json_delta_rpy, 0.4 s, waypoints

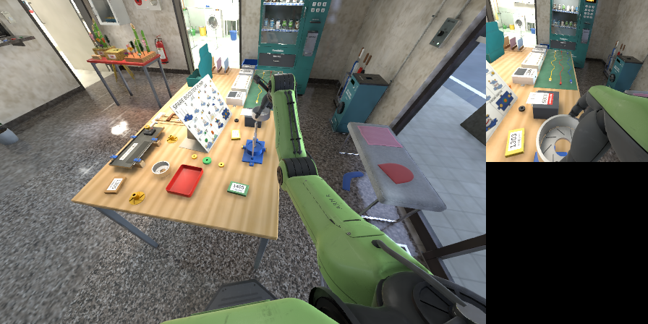R 772 -189 264, 26 35 -90, 81 -59 0, 53, tips 15 1 125, 15 93 126, 6 45 63, -10 43 56. Base. Head -8 48. Camera 128 -12 653, 66 -9 -74, -14 -99 0

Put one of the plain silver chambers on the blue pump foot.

{"arm": {"position": {"x": 4.7, "y": 19.1, "z": -13.3}, "rotation": {"roll": -0.1, "pitch": -0.4, "yaw": 1.9}, "grip": 0.39, "thumb": {"thumb_x": 1.0, "thumb_y": 22.9, "thumb_z": 0.0}, "index": {"index_x": 1.3, "index_y": -21.9, "index_z": 0.5}, "middle": {"middle_x": -0.1, "middle_y": -0.5, "middle_z": 0.7}, "ring": {"ring_x": 0.0, "ring_y": 0.1, "ring_z": 0.0}}, "base": {"forward": 0.0, "left": 0.0, "turn_left": 0.1}, "head": {"pan": -0.1, "tilt": 0.1}}
